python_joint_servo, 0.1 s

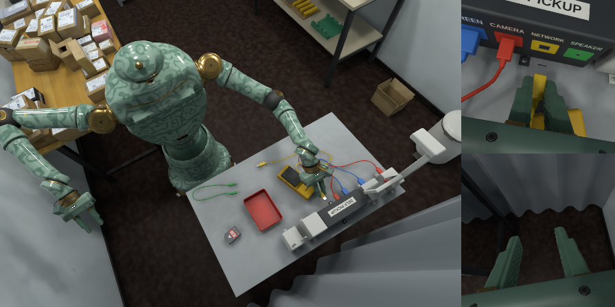R joints 50 121 -52 133 83 -24 -143, 445 -443 179, 74 9 -67, 13 -99 0, 40. L joints 66 41 -40 68 -153 69 -5, 736 401 50, 66 1 -75, 1 -100 -1, 14. Torso joints 227. Base. Camera 886 27 1104, -43 12 -90, 47 88 -11
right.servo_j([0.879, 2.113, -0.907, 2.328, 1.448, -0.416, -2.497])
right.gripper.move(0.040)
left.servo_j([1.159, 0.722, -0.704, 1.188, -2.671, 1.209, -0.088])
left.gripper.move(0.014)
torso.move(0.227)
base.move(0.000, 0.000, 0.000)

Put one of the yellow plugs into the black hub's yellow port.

right.servo_j([0.879, 2.113, -0.907, 2.328, 1.448, -0.415, -2.498])
left.servo_j([1.165, 0.720, -0.711, 1.186, -2.677, 1.219, -0.089])
left.gripper.move(0.007)
